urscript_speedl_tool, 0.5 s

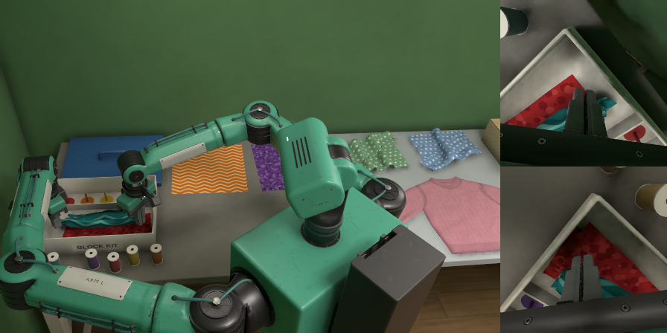R -272 1077 981, 0 100 0, -54 0 -84, 2. L -508 1073 955, 0 100 1, -70 -1 71, 2. Base. Camera 1136, 3 66 75, 100 -5 0

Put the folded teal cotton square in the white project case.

speedl(in_tool([0.023, 0.029, 0.045, 0.00, 0.01, 0.08]), a=5) # right
rq_move(249) # right
speedl(in_tool([0.024, -0.028, 0.045, 0.01, 0.00, -0.07]), a=5) # left
rq_move(246) # left
set_base([0.000, 0.000, 0.000])
